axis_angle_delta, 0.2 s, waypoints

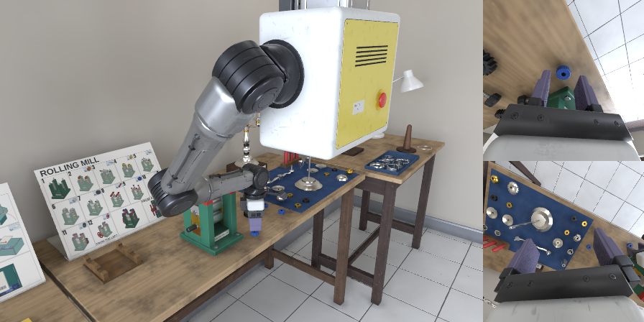R 327 -422 320, -31 -21 -93, -57 82 0, 94. L 287 -73 48, 0 0 -100, -71 71 0, 43. Base. Camera -376 710 625, 64 -70 -32, -74 -67 -2

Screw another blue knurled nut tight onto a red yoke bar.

right position: 0.0 0.0 0.0
left position: 0.1 0.0 -1.5
base: 0.0 0.0 0.0
